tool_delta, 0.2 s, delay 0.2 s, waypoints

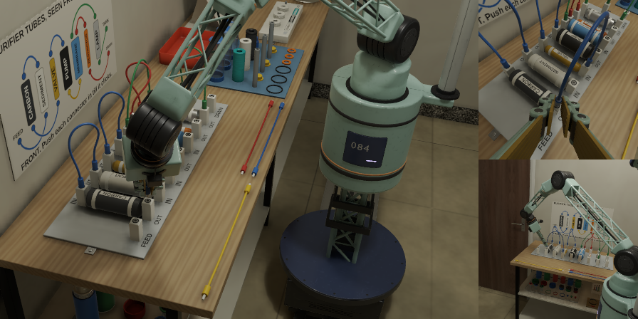R -180 953 1168, -13 85 51, 97 0 26, 13. Base. Camera 1075, 3 59 81, 100 -5 0

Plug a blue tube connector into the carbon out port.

R492500513499499499487
